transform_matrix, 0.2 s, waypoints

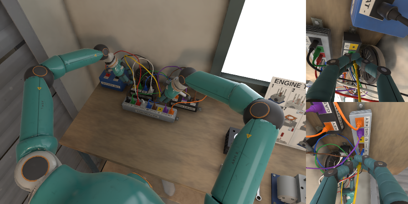R 581 41 952, 17 47 -86, -98 5 -17, 0, tips 0 -4 143, 12 1 145, -12 16 148. L 680 244 907, 28 -44 -86, 95 26 17, 0, tips 0 5 143, 12 -1 144, -12 -15 147. Base. Camera 5 -138 1685, 57 22 -79, 34 -94 -2
right matrix: 0.034 -0.985 0.170 0.581 -0.879 0.052 0.474 0.041 -0.476 -0.166 -0.864 0.952; gripper: 0.000; thumb: 0.000 -0.004 0.143; index: 0.012 0.001 0.145; middle: -0.012 0.016 0.148
left matrix: -0.145 0.950 0.276 0.680 0.862 0.258 -0.437 0.244 -0.486 0.175 -0.856 0.907; gripper: 0.000; thumb: 0.000 0.005 0.143; index: 0.012 -0.001 0.144; middle: -0.012 -0.015 0.147
base: 0.000 0.000 0.000

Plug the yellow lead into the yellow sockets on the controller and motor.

right matrix: 0.033 -0.985 0.170 0.581 -0.879 0.052 0.474 0.040 -0.476 -0.165 -0.864 0.953; thumb: 0.000 0.003 0.139; index: 0.012 -0.003 0.142; middle: -0.012 0.003 0.143
left matrix: -0.145 0.950 0.276 0.680 0.862 0.258 -0.436 0.244 -0.486 0.175 -0.857 0.906; thumb: 0.000 -0.002 0.139; index: 0.012 0.002 0.142; middle: -0.012 -0.001 0.142
